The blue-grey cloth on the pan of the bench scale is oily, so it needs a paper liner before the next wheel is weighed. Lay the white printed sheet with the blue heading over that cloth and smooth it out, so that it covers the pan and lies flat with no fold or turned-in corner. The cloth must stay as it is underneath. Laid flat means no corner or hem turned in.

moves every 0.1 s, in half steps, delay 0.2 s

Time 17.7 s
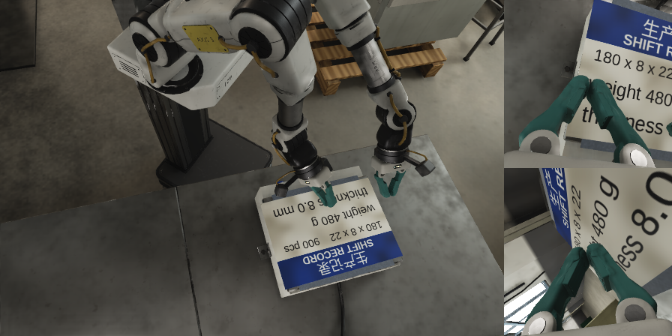C565 R558688312554562444457578545000e510581343 L588682316516579441403500474000e534595393

R517524470516500515500 L472550488
R516532474 L483542493
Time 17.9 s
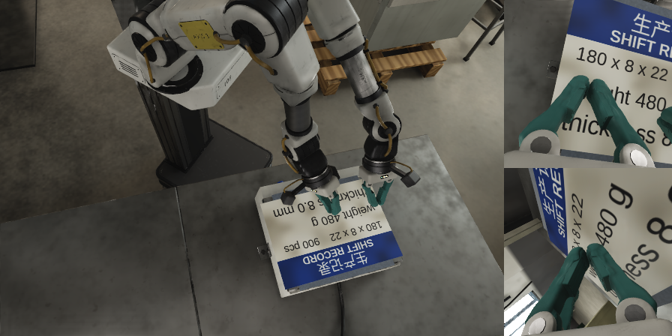C565 R560689308548572450450569552000e509579343 L583687313516579441403500475000e532599391

R508524486 L490526497
R501508496
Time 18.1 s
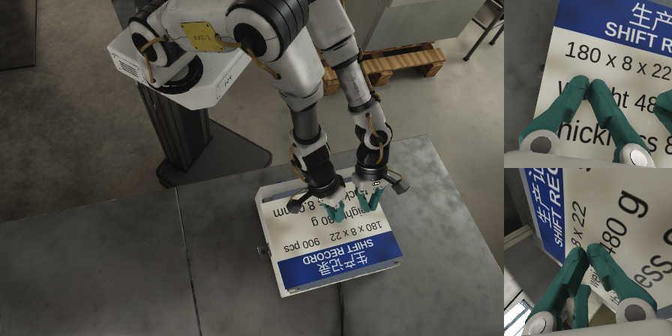C565 R562692305545577453447564555000e509580343 L581692311515579441403500475000e532603390

L499496504498500499500
hold
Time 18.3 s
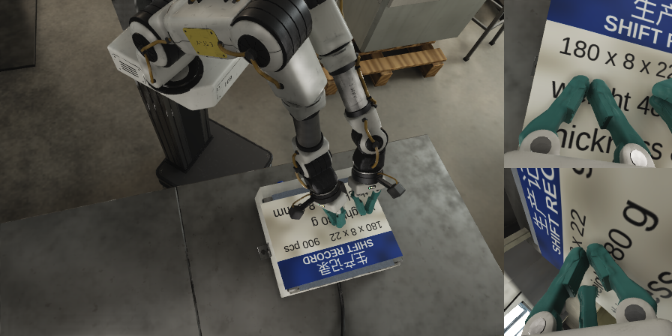C565 R563695303544577454447564555000e511583341 L580695311515579441403500475000e532605389

hold
hold
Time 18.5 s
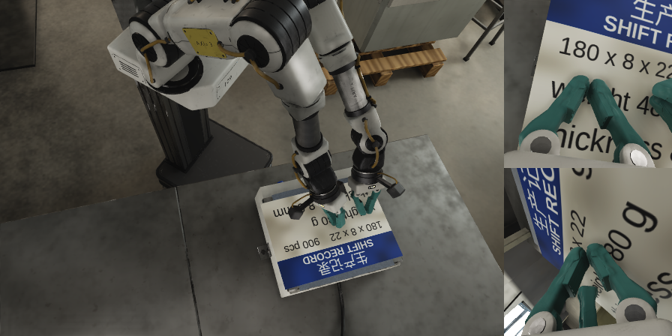C565 R563695303545577454447564555000e511583341 L580695311516579441403500475000e532605389

L499504502
L499506504
hold
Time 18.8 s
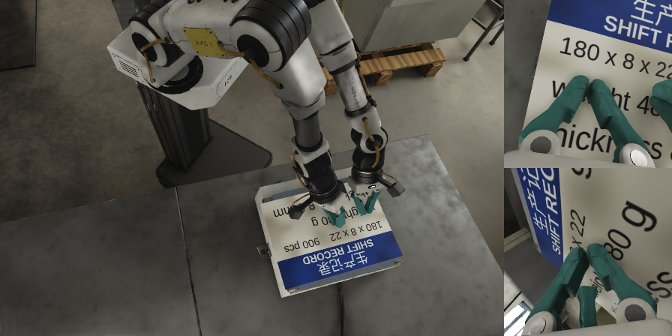C565 R563695303545577454447564555000e511583341 L580695311515579440403500475000e532605389

L499500504
L499500502
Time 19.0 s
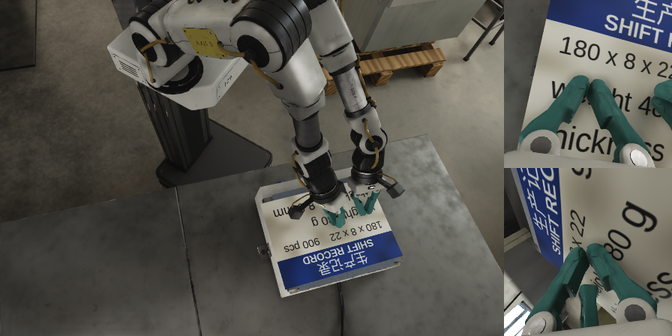C565 R563695303545577454447564555000e511583341 L580696311515579440403500475000e532606389

L499502502
hold
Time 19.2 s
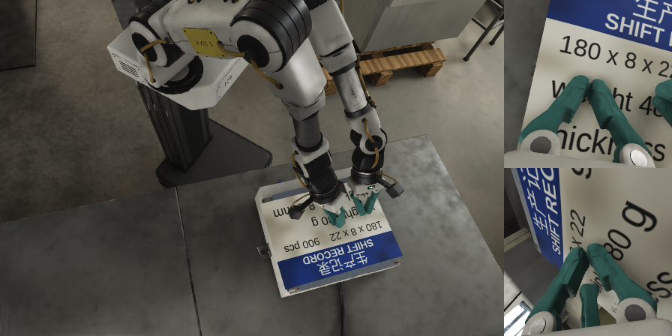C565 R563695303545577454447564555000e511583341 L580696311515579440403500475000e532606389

hold
hold
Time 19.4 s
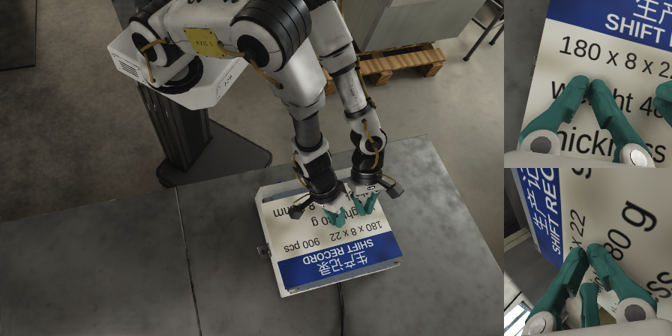C565 R563695303545577454447564555000e511583341 L580696311515579440403500475000e532606389

L499502504
hold
L499504504
L499504504
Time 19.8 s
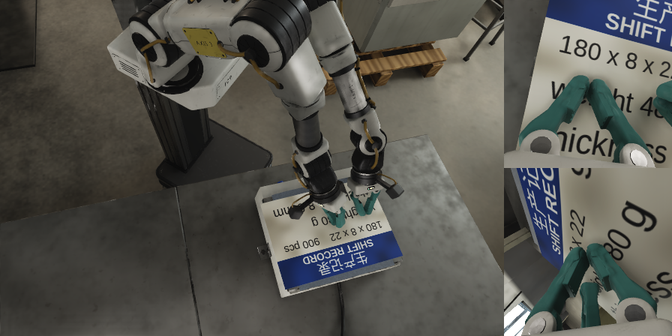C565 R563695303545577454447564555000e511583341 L580696311515579440403500475000e532607389

hold
hold
hold
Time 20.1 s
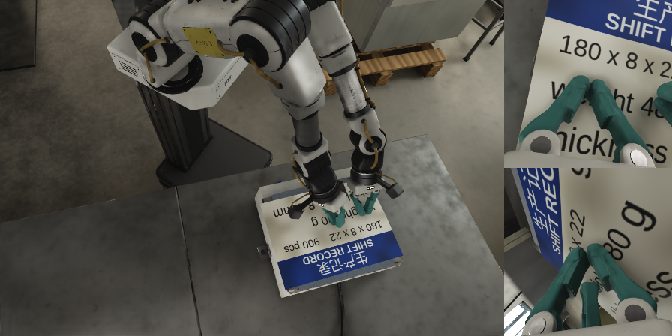C565 R563695303545577454447564555000e511583341 L580696311516579440403500475000e533607389

R499500502
R499506502 L499506504
R496508501
R487504496 L499504504
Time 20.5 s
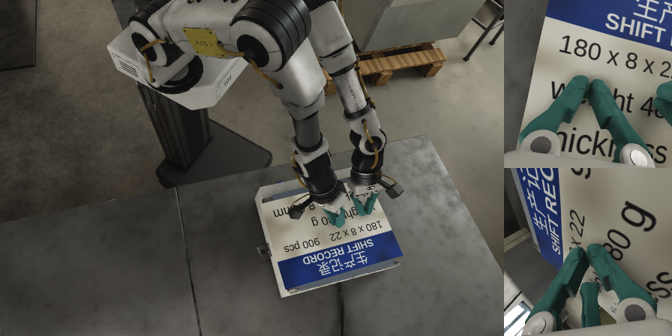C565 R563695303545577454447564555000e511583341 L580696311516579440403500475000e533607389

R472502490
R455500482
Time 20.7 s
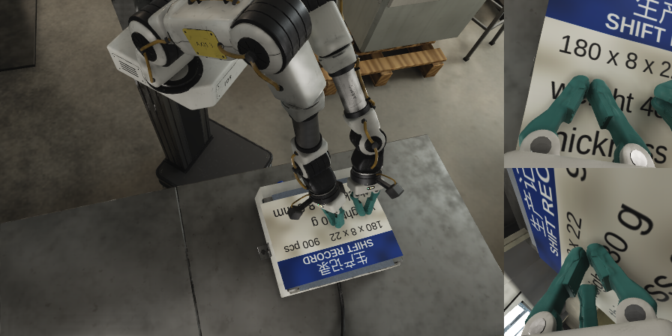C565 R562696303545577454447564555000e511584340 L580696311516579440403500475000e533607389

R444500479
R438500475
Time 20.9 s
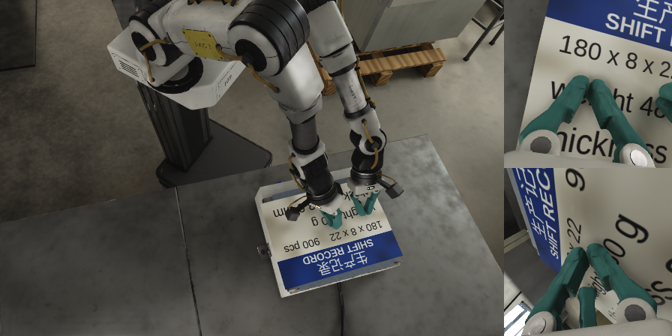C565 R560696302545576454447565555000e510584339 L580696311515579440403500475000e533607389

R440500476
R440500476
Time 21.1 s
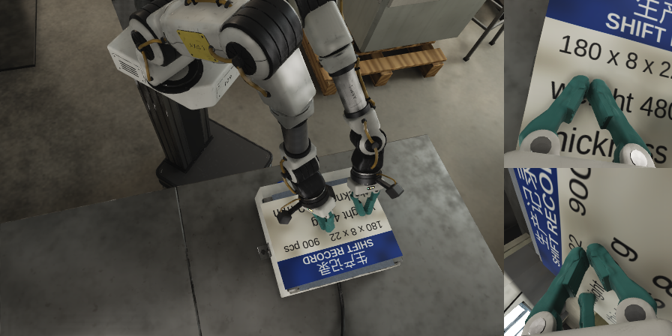C565 R555696300545576454447565555000e506583336 L580696311515579440403500475000e533607389

R438500475
R438500475
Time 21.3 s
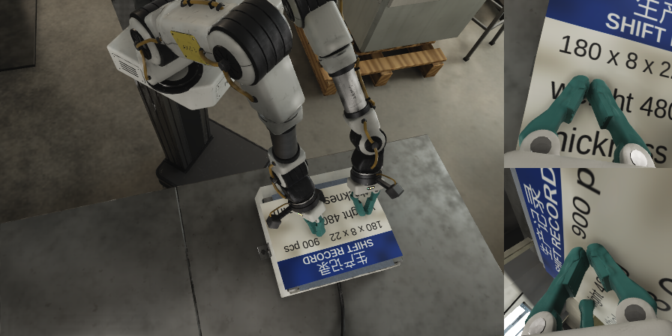C565 R550696298545576453447565555000e503582333 L580696311516579440403500475000e533607389

R442500479
R447500480
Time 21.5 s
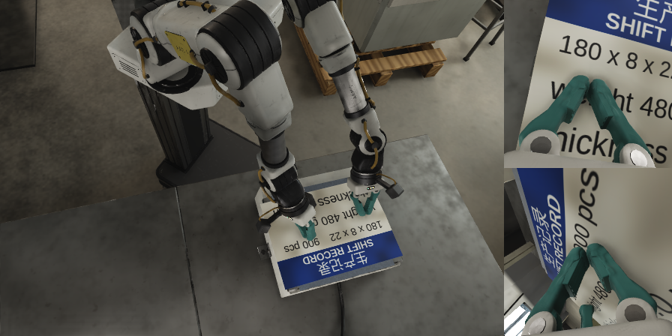C565 R543696295545576454447565555000e499581331 L580696311515579440403500475000e533607389

R460500486
R479500494
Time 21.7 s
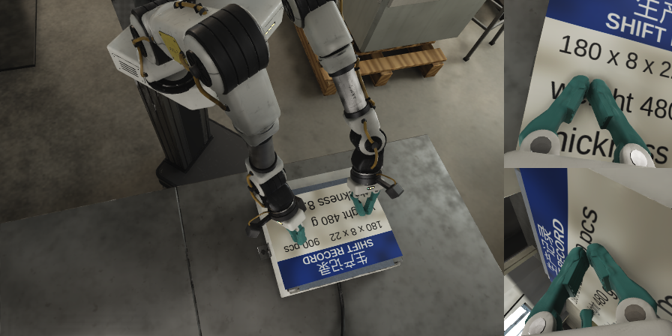C565 R537696293545576454447565555000e495581328 L580696311516579440403500475000e533607389

R492500500
hold
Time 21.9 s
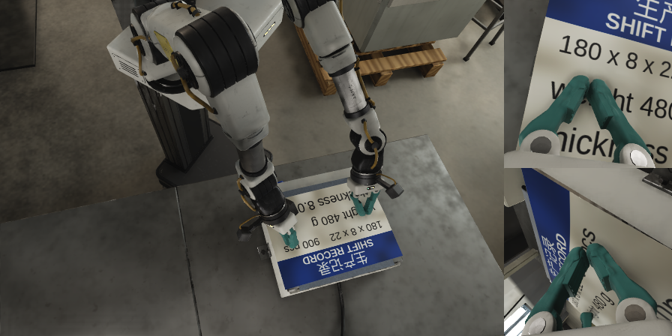C565 R533696291545576454447565555000e492581327 L580696311516579440403500475000e533607389

hold
R490470499 L504474507
R480440498500500500528 L514442515500500500529
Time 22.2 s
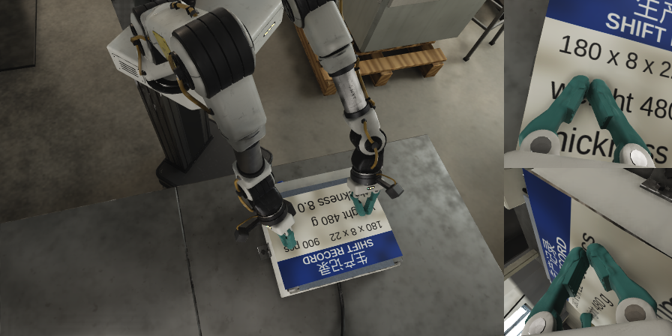C565 R533696291545576454447565555000e492581327 L580696311516579440403500475000e533607389

R461420492 L533420529
R439420486500500500540 L551422544500500500540
